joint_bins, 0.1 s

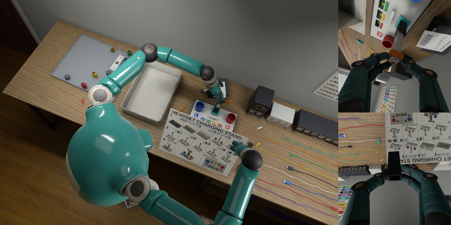R joints 125 90 -88 101 -64 71 88, 516 -262 388, 37 32 -87, -65 76 0, 23, tips 0 -20 145, 12 20 146, -12 20 146. L joints 104 48 -81 78 -88 55 121, 653 52 211, 39 -34 -85, 42 89 -16, 23, tips 0 21 146, 12 -21 147, -12 -16 146. Torso joints 458. Base. Camera 18 -388 1492, 23 35 -91, 89 -46 6

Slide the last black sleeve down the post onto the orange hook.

128 128 128 128 128 128 128 16 128 128 128 128 128 128 128 128 128 123 126 126 128 124 123 129 15 128 128 128 128 128 128 128 128 128 128 128 128 128
